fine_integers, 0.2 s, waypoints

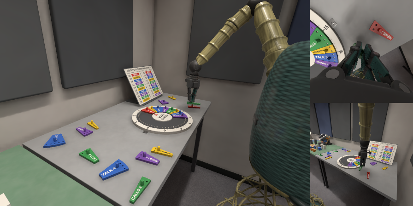R 518 -451 86, 0 1 -100, -84 -54 0, 10. Camera 353 644 417, 36 -87 -33, -92 -40 5
51833,-45118,8552,-27494,15098,122,1042

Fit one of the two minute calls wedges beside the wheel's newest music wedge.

51738,-42759,8512,-29661,10229,138,0
